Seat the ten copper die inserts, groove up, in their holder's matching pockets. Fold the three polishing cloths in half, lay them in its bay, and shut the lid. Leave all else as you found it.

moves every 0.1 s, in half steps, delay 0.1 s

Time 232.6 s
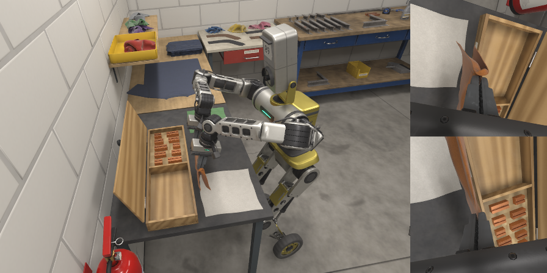C539 R477693483472596497405472486003e487650556 L483693440471596496405471486002e563631412

R439500468497500516500 L439500468497500516500
R439500468497500516500 L439502468497500516500
R438506470497500516500 L439504468497500516500
R440508471497500516500 L440506471497500514500
R441514477497500516500 L441514477497500514500
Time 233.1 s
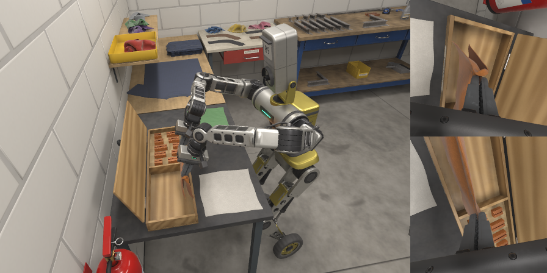C539 R461693474459591495410458487003e489651548 L467693431458591494410458487002e558635412

R443522481497500514500 L443522481497500516500
R443530487497498514500 L443530487497500516500
R445534492497498516500 L445534490499500516500e469522513
R445536492497500516500 L445536492499500514500
R447536492497500514500 L447534492497500514500
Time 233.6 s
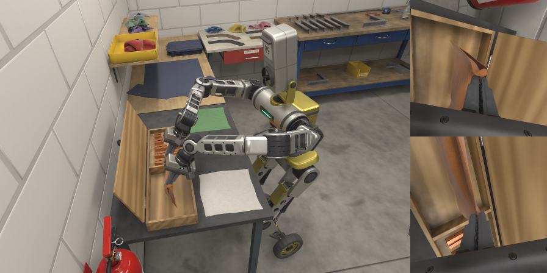C539 R445700469447584493416446488003e488656544 L451700427447584493417446488002e550642414

R456528494498500512500 L457528492498500512500
R470520496499500508500e501506494 L471520494498500510500
R486508497e501502494 L486508497
R496502499500500502500e500500498 L496502499
hold
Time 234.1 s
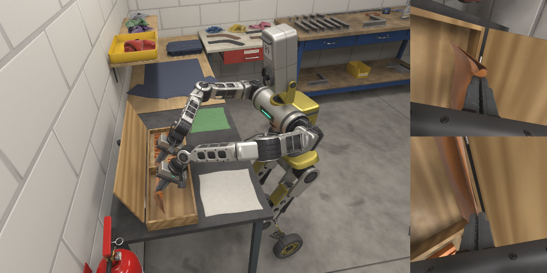C539 R435706468440579492421439488003e488660542 L441706425439579492422439489002e544648417

hold
hold
hold
hold
hold
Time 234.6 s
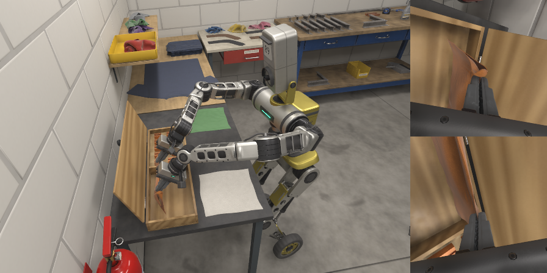C539 R435706468440579492422439488003e488660542 L441706426439579491422439489002e544648417

hold
hold
hold
hold
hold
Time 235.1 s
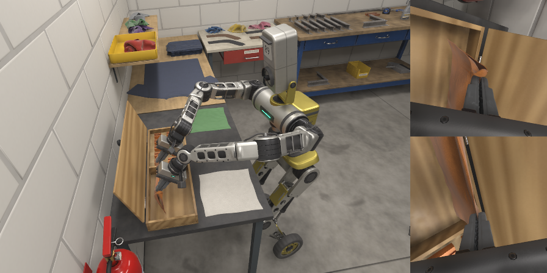C539 R435706468440579492422439488003e488660542 L441706426439579491422439489002e544648417

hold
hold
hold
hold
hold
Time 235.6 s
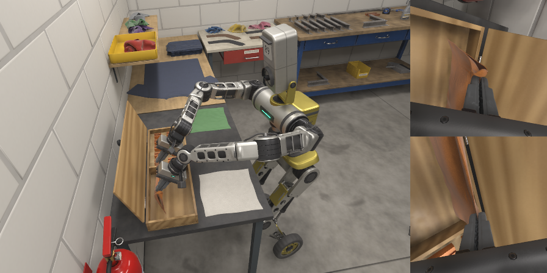C539 R435706468440579492422439488003e488660542 L441706426439579491422439489002e544648417

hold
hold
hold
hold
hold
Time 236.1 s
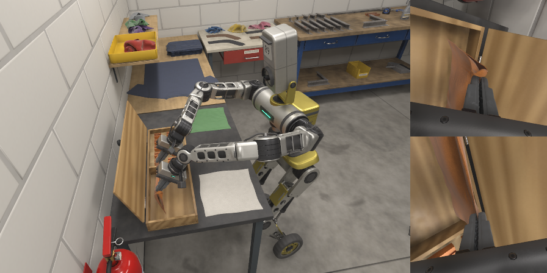C539 R435706468440579492422439488003e488660542 L441706426439579492422439489002e544648417

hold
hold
R494502499 L494502499
R488506498 L488506498
R480510498 L480512496
R474514497 L474514497
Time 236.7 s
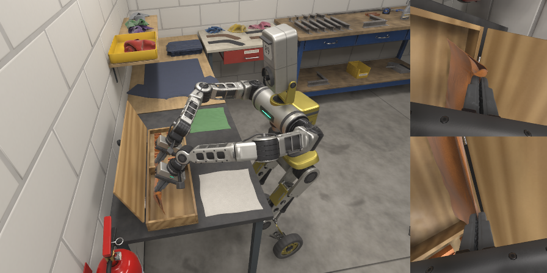C539 R434707467440579492422439489003e488661541 L439707425439579491422439489002e543649417

R470514496 L470512496
R472514497500502502500 L472512495
R484514497 L484516497
R496516499500500500500 L496516499500500498500
R510516502500500498500 L510516500
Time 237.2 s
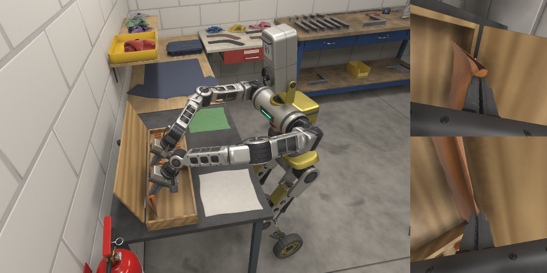C539 R428711467439579492422439489003e489664538 L434711425440579492422439489002e538655421

R520518504501500496500 L520518504500500498500
R526520505 L526520503501498496500
R526522505501500496500 L526520503501500496500
R526522505501500494500 L526522503501500496500
R526522503501500494500 L526522503501500494500
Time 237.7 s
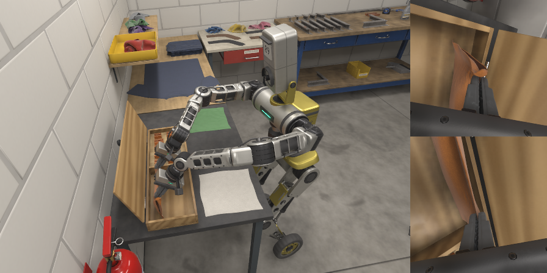C539 R433716468442581492420441489003e488666540 L439716425442581492420441489002e540654419

R524522504501500494500 L524522504501500494500e509508485
R524522504501500494500 L524522504501500494500e509508485
R526522505501500494500 L526522503501500494500e508504487
R526522505501500494500 L526520503501500494500
R524522504501500494500 L526522505501500494500
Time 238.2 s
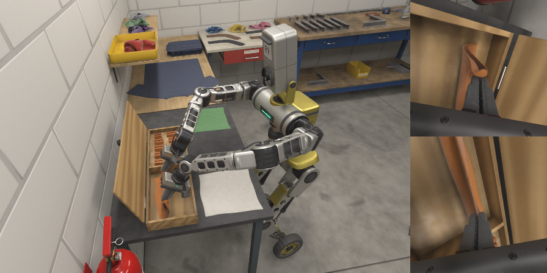C539 R441723469447584493417446488003e487668542 L447723426447584493416446488002e543655415

R524522502501500494500e499500504 L524522502499500494500
R526522503501500494500 L524522502500500492500
R526520503501500494500 L526522503501500492500e508510487
R524524504501500492500 L526524505501500494500e509518483
R524522504501500494500 L524522504501500494500e509516485
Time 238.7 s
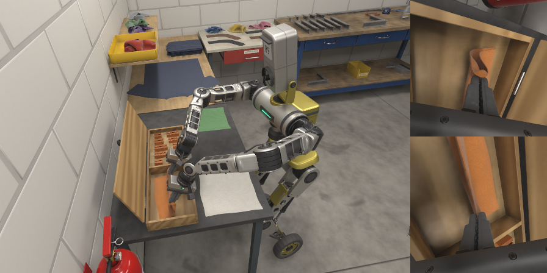C539 R447728469451587493414451488003e486669543 L453728427452587493414451488002e544656413

R526520505501500494500 L524520504501500494500e506508491
R526522505501500494500 L526522505501500494500e505504493
R524524504501502494500 L524522502501500494500e505500495
R524522502501500494500 L524522502501500494500
R520516502501500494500 L520518504501500494500
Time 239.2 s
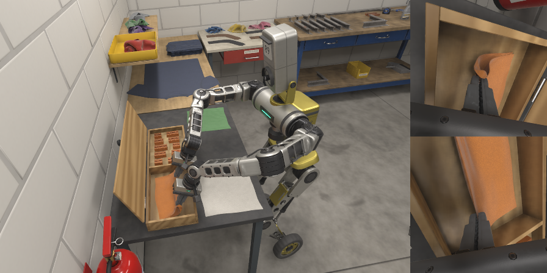C539 R453734470456590494411455488003e486671544 L459734428456590494411456487002e546658410

R514512503 L514512503
L508506501
R502502500
R500500500
hold
R500500500500500500514 L500500500500500500514
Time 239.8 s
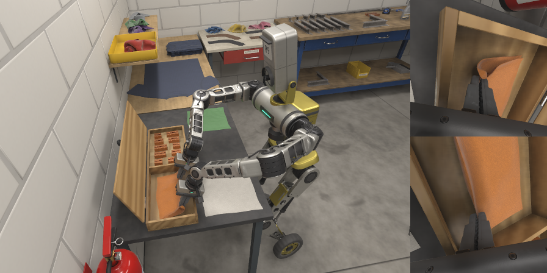C539 R456736471458590495410457488003e486673544 L462736429458591494410458487002e547658409

hold
hold
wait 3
R500498500 L500498500
R504488501 L504490501
R510476502500500498500 L510476502
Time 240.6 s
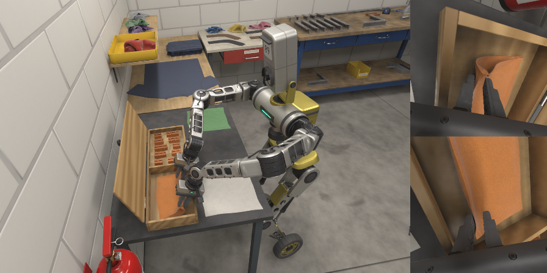C539 R456736471458590495410457488017e486673544 L462736429458591494410458487016e547658409

R518460501 L518460501500500498500
R524448502500500498500 L522448502501500496500
R528446503499500496500 L528446503501500496500
R534450504500500492500 L532450504501500492500
R542456504503500486500 L540456503502500488500
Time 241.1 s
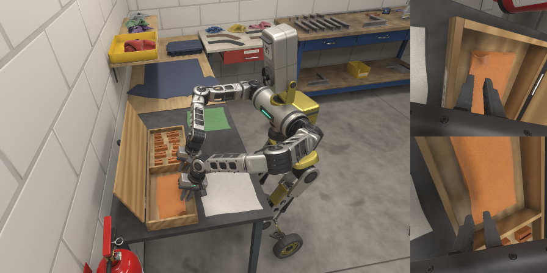C539 R462724471460592494409460488017e486666547 L468724429461592495409460487016e554651406

R549460501503500482524e505474497 L548462503501500484524
R555474500503500482500 L555472502501500482500
R558484503503500484500 L558484503503500482500
R562496504503500486500 L560496503503500484500e529486489
R564502504503500486500 L562502504503500486500
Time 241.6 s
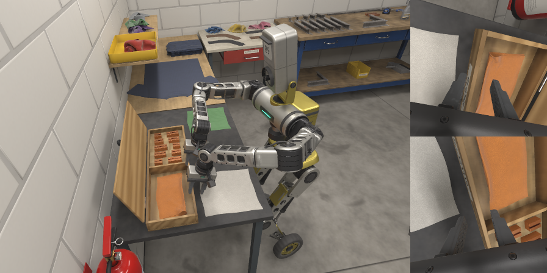C539 R475717472473596496405473487041e486662546 L480717430473596496405473486040e559647404

R566508504503500486500 L564506504503500486500
R566508504503500486500 L564508504503500484500
R564506504503500486500 L564506504501500484500
R564506504503500486500e501504494 L564506504501500486500
R564506504501500486500e501504492 L564508504503500486500
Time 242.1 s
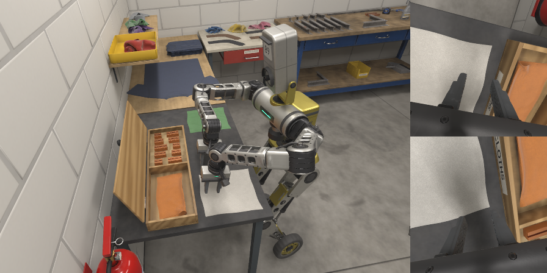C539 R492718473485599498402485487041e486664545 L498718431486599498402486486040e568645400

R562510504501500486500e501508492 L560512503503500486500
R552524504503500486500e501516492 L550524503502500488500e517524483
R542540504502500490500 L542540504502500490500e509528485
R534550504501500492500 L532550504501500492500e502524490
R526554505501500492500 L526554505501500492500e495524493
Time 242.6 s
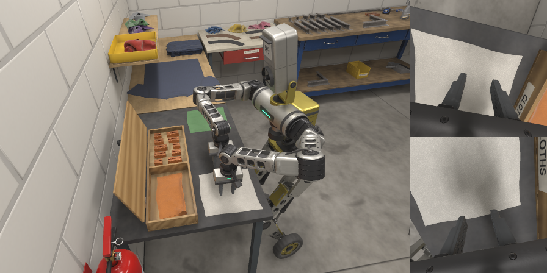C539 R507723474496600500401496486041e487667543 L512723432497600500401497486040e574649396

R514558501 L514558503e489538492
R506560499 L504558501e489540492
R502548500 L500548500
R500532502 L500532500
R498518502 L500516500
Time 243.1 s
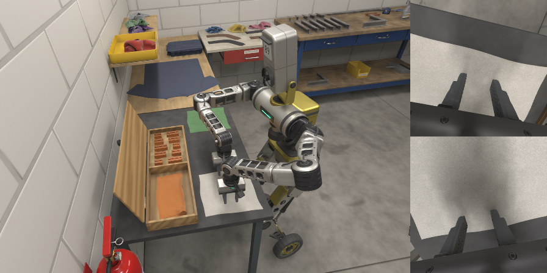C539 R511739474500600500401500486041e487676542 L516739432500600501401501486040e571658394

hold
hold
hold
R500502500 L500502500
R502506500 L502508500
R502510500 L502512500
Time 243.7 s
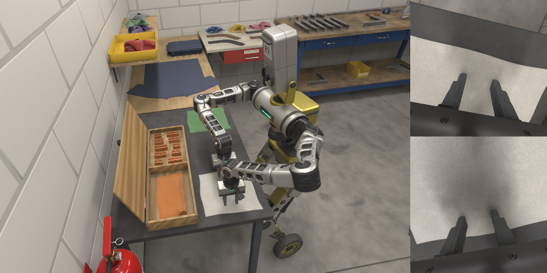C539 R511741474500600500401500486041e487677542 L516741432500600501401500486040e571658394

R502512498 L502512500
R502510498 L502510500
R502508500 L502508500
R500508500 L500508500
hold
R500506500
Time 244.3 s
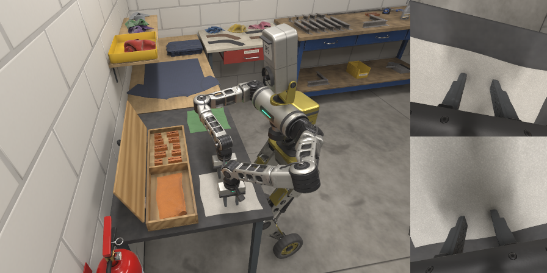C539 R511742474500600500401500486041e487678541 L516743432500600500401500486040e570659394

hold
L500506500
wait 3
R500506500500500500494 L500504500500500500493
hold
L500506500
R500504500
R500506500500500500494 L500506500500500500495
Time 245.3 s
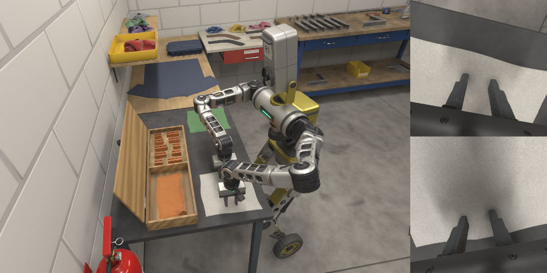C539 R511742474500600500401500486035e487678541 L516743432500600500401500486034e570659394

hold
hold
hold
R500506502500500500495 L500506500500500500494
hold
hold
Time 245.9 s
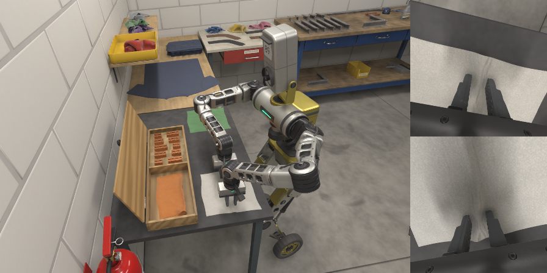C539 R512742474500600499401500486025e487678542 L516743432500600500401500486024e570659394

hold
R498506502502500500494 L500506500500500500495
hold
hold
R498508502
R498508502500500500494 L500506500500500498494
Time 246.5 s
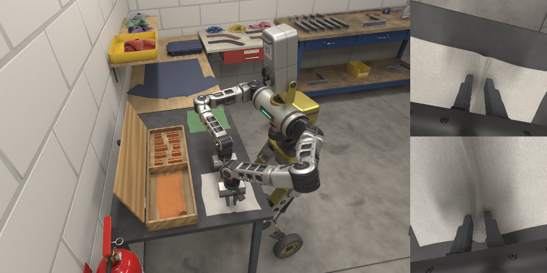C539 R512742474500600500401500486020e487678541 L517743432500600500401500486020e570659394

hold
R498506502
hold
R498506502502500500495 L500508498502500500495
R498508502
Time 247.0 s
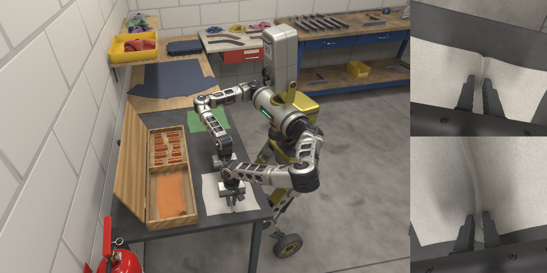C539 R512742474500600499401500486015e487678542 L516743433500600500401500486014e570659394

L500506498500500500500
hold
R498506502500500500497 L500506498500500500497
L500508498
R498508500500500500504 L500508498500500498504
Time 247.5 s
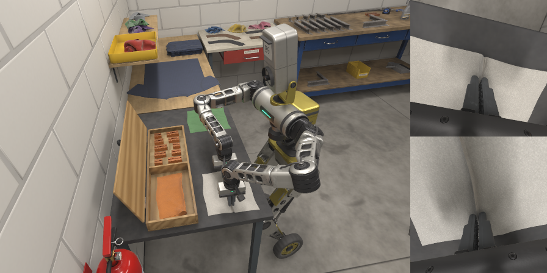C539 R512742474500600500401500486004e487678541 L516743432500600500401500486003e570659394

L500506498
R498508502502500500495 L500506498500500500495
hold
R500506502
L500508498
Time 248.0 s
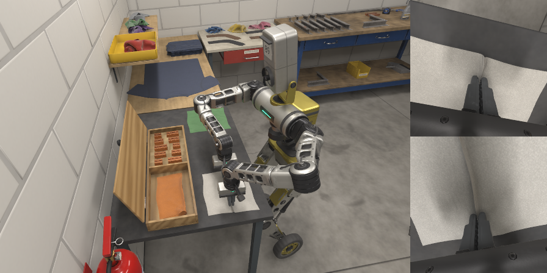C539 R512742474500600500401500486003e487678541 L516743432500600501401500486002e571659394

hold
R498508500
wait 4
R498494502 L500494498
R498480502 L500480498
R498460500 L500458500
R500444500 L500444500498500500500
R498438502 L500440500
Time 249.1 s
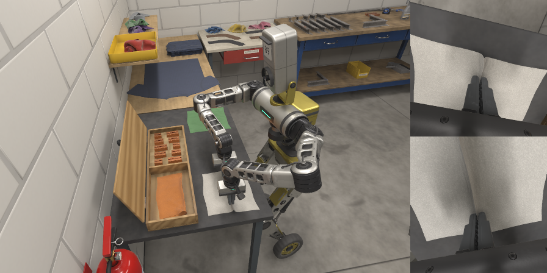C539 R511738474500600500401500486002e487676542 L516738432500600501401500486002e572658393

R498440502 L500438500
R498440500 L500440498
R500440500 L500440498e509472506
R498440500 L498440498
R496440501 L496440499
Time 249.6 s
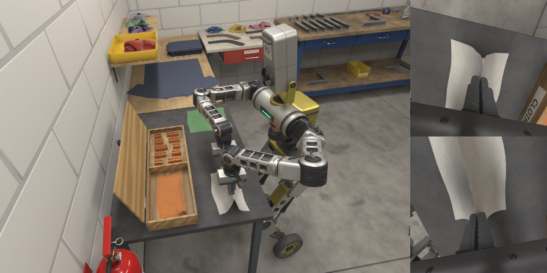C539 R511721474500600500401500486002e487668542 L516721432500600500401500486002e576652394

R490444500 L492444499
R482448501500500502500e506464503 L484448499500500502500
R469454500499500508500e505464507 L472452499499500508500
R459456500499500514500 L462454499497500514500
R453458499499500516500 L454458497497500516500
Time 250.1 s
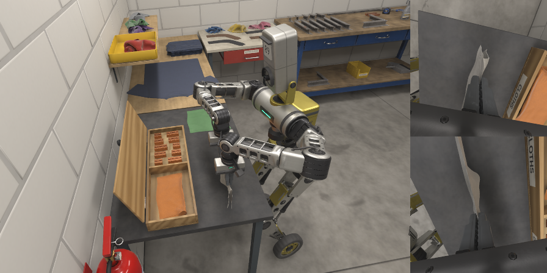C539 R507706474497600499401497486002e488659543 L513706432497600500401497486002e576646396

R449460499497500516500 L450460497497500516500
R449460499497500516500 L450460497497500516500
R449462499499502516500 L449462499497500516500e485480515
R447468498499500516500 L448468496497500516500
R445476498497500514500 L446476496497500516500
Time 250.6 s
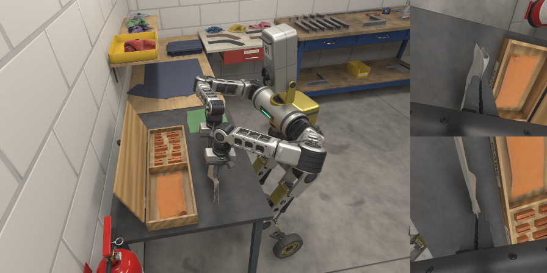C539 R492694474481598498403481487003e489652545 L498694432482598498403482486002e571641400

R440484497497500514500 L442486495497500514500
R438492494499500516500 L438494492497500514500
R436500494499500516500 L436500492497500514500
R436502492497500514500 L436500492497500516500
R436502494497500514500 L436502492497500516500
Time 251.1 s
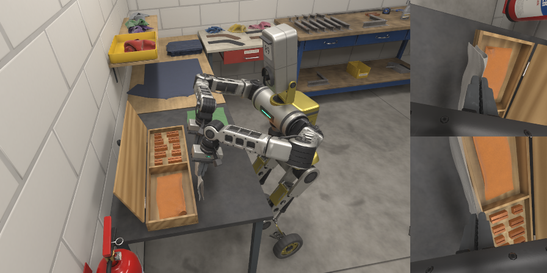C539 R476691473469595496406468487003e489651546 L482691431470595496406469487002e564642404

R436504494497500516500e500498500 L436502492497500516500
R436504494497500516500e500498498 L436504492497500514500
R436504494497500514500e501500496 L436504492497498514500
R436508492499500514500e499510494 L437510490497498516500
R438514492499500514500e499510494 L439514491497500516500
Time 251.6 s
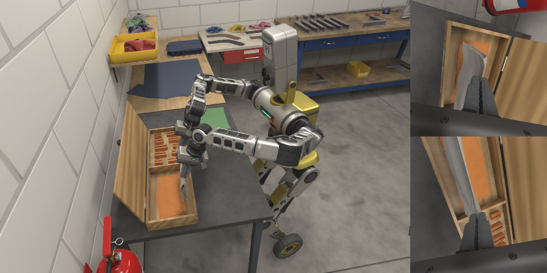C539 R460692471458591494410458487003e489651546 L466692429459591494410458487002e557644407

R443520491497500514500e497514493 L441520489497500514500
R442524493497500514500 L443526489498500512500
R442528493497500514500 L445528490498500512500
R445532492498500512500 L445530490498500512500
R445532492498500512500 L445530490497500514500
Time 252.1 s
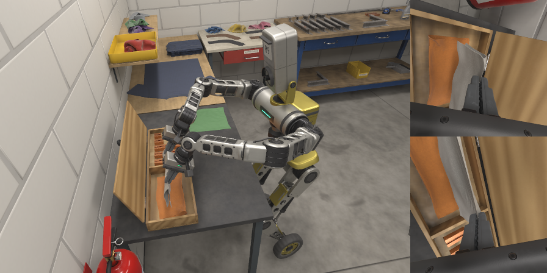C539 R444697469447585493416447488003e488655544 L450697427448585493416448488002e548649411

R447530492500500512500 L447530490497500514500
R456524494500500510500 L457526490498500510500
R468518496499500508500 L469518492499498508500
R484510497 L485510495
hold
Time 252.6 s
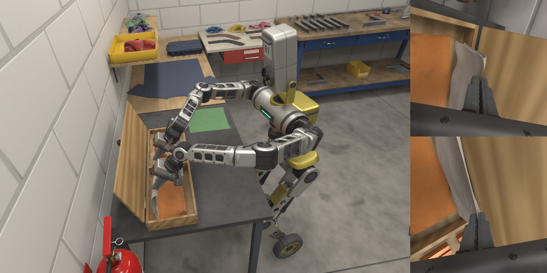C539 R432703468440579492421439489003e488661541 L438703425440579492421439489002e542656416

L501502496
hold
hold
hold
hold
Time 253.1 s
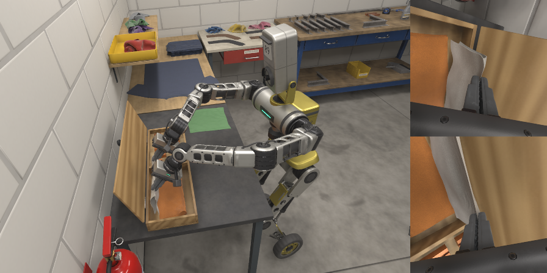C539 R431703467439579491422439489003e488661540 L437704425439579491422439489002e541656416

hold
hold
hold
hold
hold
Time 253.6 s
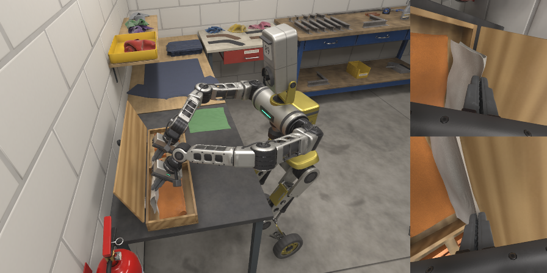C539 R431703467439579491422439489003e488661540 L437704425439579491422439489002e541656416

hold
hold
hold
hold
hold
